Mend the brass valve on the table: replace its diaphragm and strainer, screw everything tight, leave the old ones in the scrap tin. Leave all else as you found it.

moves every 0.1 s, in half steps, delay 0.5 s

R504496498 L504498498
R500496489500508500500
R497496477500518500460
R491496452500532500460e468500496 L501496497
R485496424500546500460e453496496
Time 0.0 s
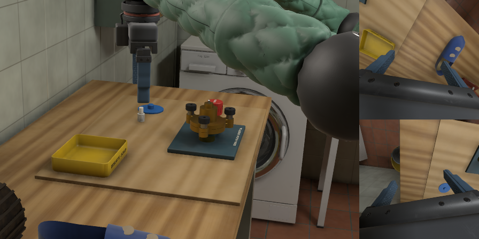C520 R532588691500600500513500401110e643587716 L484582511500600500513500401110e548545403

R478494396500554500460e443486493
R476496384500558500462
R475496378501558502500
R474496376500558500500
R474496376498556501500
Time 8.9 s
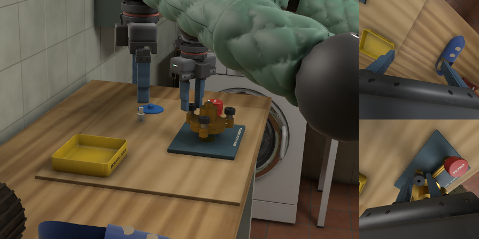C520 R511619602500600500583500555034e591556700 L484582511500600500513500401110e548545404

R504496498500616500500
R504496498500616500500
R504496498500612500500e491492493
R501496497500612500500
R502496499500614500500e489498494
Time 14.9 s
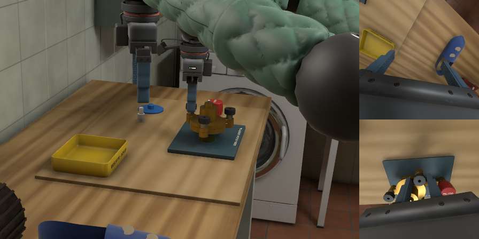C520 R511619602500600500517500599035e591556700 L484582511500600500513500401110e548545404

R502496499500614500500
R504496498500616500500e491492493
R504496498500616500500
R504496498500614500500e488496492
R501496497500614500500
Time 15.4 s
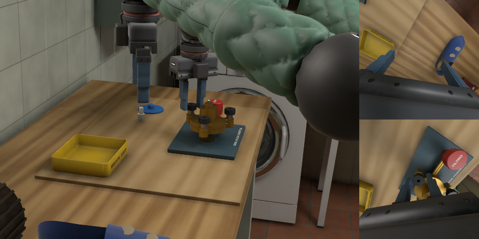C520 R511619602500600500592500538035e591555700 L484582511500600500513500401110e548545404

R501498497500612500500
R502496499500614500500e491492493
R504496498500616500500
R504496498500614500500e491494495
R503496497500614500500
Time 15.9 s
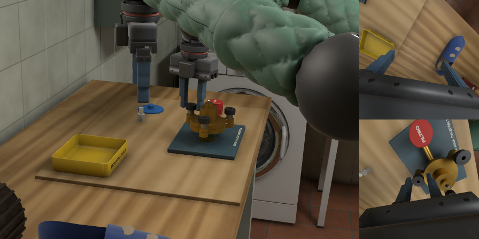C520 R511618602500600500581500441035e592554699 L484582511500600500513500401110e548545404

R502496499500612500500e491494495
R502496499500616500500
R502498499500616500500e491494495
R504496498500616500500
R504496498500614500500e491492493
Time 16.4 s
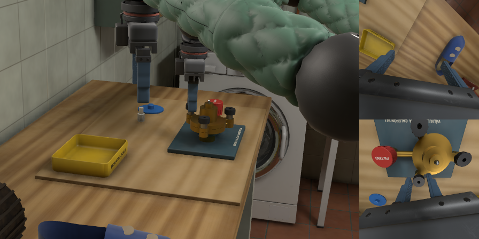C520 R511619602500600500492500400035e592552699 L484582511500600500513500401110e548545404

R503496497500614500500
R501498497500614500483e487490490
R502496499500558500500
R502496499500472500500
R506496498500408500500e487506495
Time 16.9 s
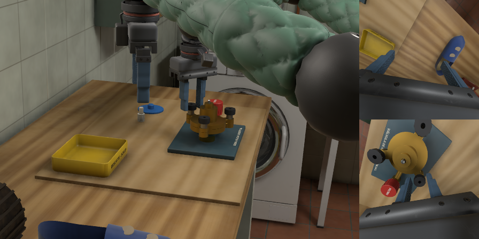C520 R511619602500600500411500455035e592550699 L484582511500600500513500401110e548545404

R506496498500386500500
R504496498500384500500
R504496498500382500490e488510496
R504496498500386500500
R504496498500386500500
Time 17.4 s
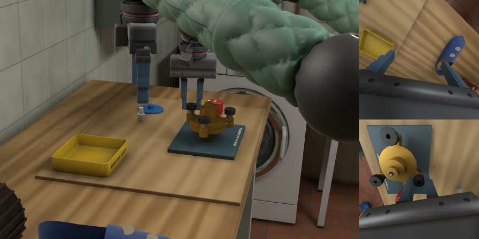C520 R511619602500600500400500491025e592549698 L484582511500600500513500401110e548545403

R504496498500384500500e490504496
R503496497500386500500
R503496497500384500500e488508496
R503496497498386501500
R503496497500386500500
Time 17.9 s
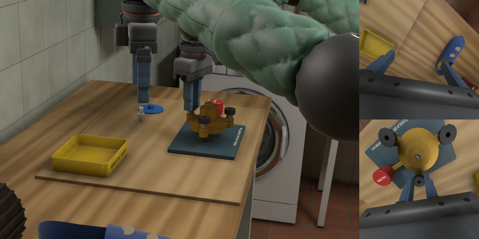C520 R511619602500600500456500410024e592551699 L484582511500600500513500401110e548545403

R502496495500384500500e490504498
R504496494500386500500
R504496494500384500500e488510496
R504496494500384500500
R504496494500384500500
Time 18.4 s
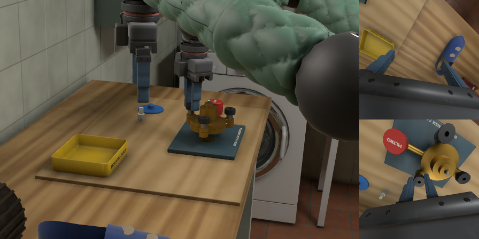C520 R511619602500600500553500415024e592553699 L484582511500600500513500401110e548545403

R506496493499382498500e490504498
R506496493499384498500e488510496
R506496493499384498500e488508496
R506496493499386498500e490504498
R507496495500386500500e489504494
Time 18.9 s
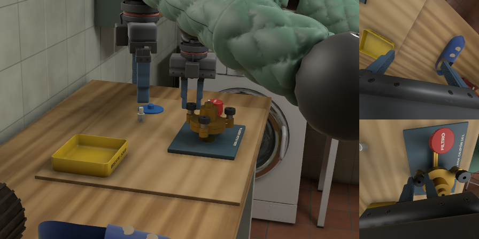C520 R511619603500600500600500500024e591554699 L484582511500600500513500401110e548545403

R507496495500384500500e489504494
R507496495499386498500e490502496
R507496495499386498500e487504495
R507496497502412499510e487504495
R507496497500494500500e488498492
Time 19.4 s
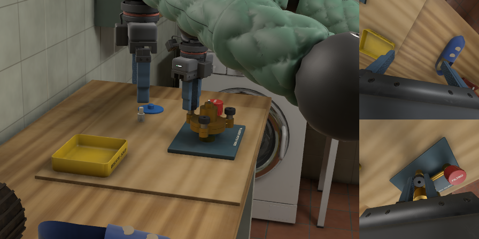C520 R510619602499600500561500580024e591556700 L484582511500600500513500401110e549545403

R507496497499570498500e491494493
R506496498499610498500e491494495
R502496499500616500500
R502498499500616500500e487492490
R501498497502614499500
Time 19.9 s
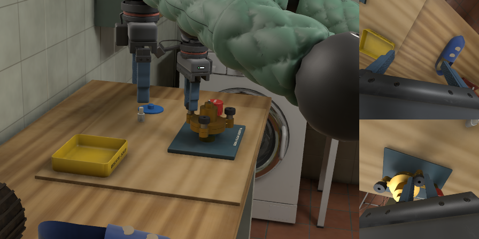C520 R510618602499600500467500595025e591557700 L484582511500600500513500401110e549545403

R501496497500614500500e488494492
R502494499500614500500
R504496500500614500500e491496495
R504496498500614500500
R503498497500616500500e489494494
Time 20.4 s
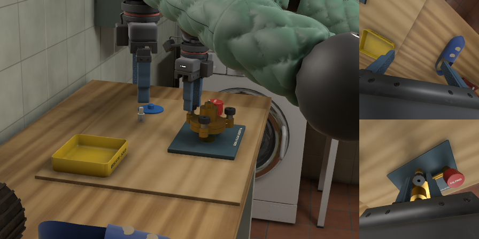C520 R511619602500600500558500582034e591556700 L484582511500600500513500401110e548545404

R501496497500614500500
R502496499500614500500e491494493
R504496498500614500500
R504496498500614500500e491494493
R503496497500616500500
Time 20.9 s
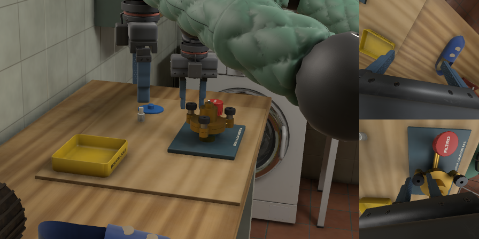C520 R511618602500600500600500493034e591554700 L484582511500600500513500401110e548545404

R502498499500614500500e491492495
R502496499500616500500
R502496499500614500500e491492493
R503496497500614500500
R504498498500616500500e491494495
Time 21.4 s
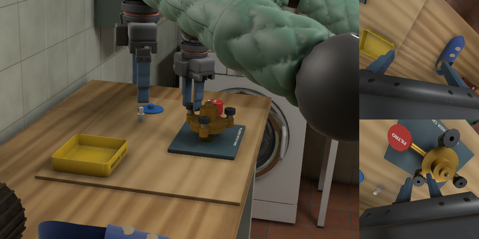C520 R511618602500600500547500412034e592553699 L484582511500600500513500401110e548545404

R502496499500614500500
R502496499500616500500e491492493
R501496497500616500500
R504496498500616500500e491492493
R504496498500610500500
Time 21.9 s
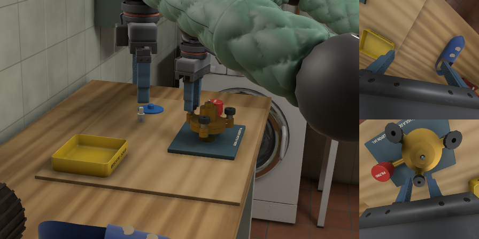C520 R511619602500600500450500413034e592551699 L484582511500600500513500401110e548545404

R504496498500578500500
hold
hold
R501498497501500502500
hold
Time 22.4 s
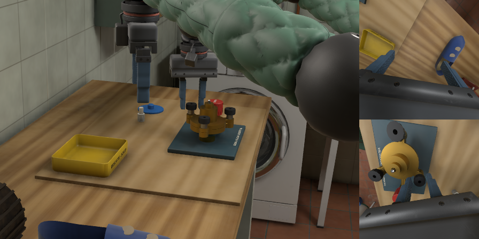C520 R511618602500600500400500498034e592549698 L484582511500600500513500401110e548545404

R504496498
hold
hold
R502496499500454500483e487506495
R502496499500410500500
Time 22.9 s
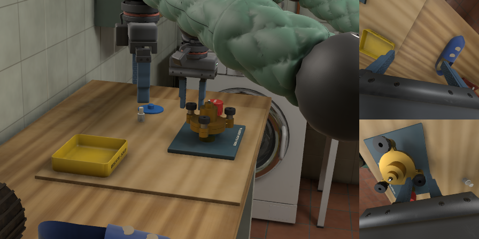C520 R511618602500600500403500523034e592548698 L484582511500600500513500401110e548545404

R502498499500386500500e488510496
R506498498500384500500
R506498498502384499500e484508494
R506498498502386499500
R506498498500384500490
